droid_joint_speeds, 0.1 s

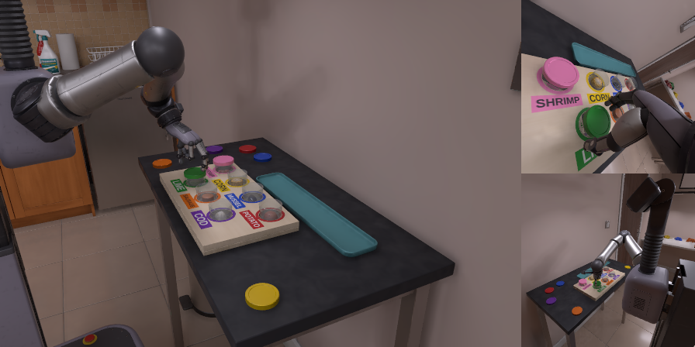R joints 126 40 50 134 81 94 -29, 384 -152 937, 0 0 -100, 43 -90 0, 65, tips 13 0 104, 20 77 105, 5 79 106, -8 34 56. Torso joints 755. Base. Camera -11 -1090 1336, 50 77 -40, 83 -55 -2

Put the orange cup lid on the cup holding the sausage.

[-0.18, -0.68, 0.36, -0.15, 0.10, -0.10, 0.01, 0.16, -0.002, 0.018, -0.002, -0.005, -0.011, 0.000, 0.000, -0.029, 0.002, 0.000, 0.000, 0.000, 0.001, 0.000, 0.000, 0.00]
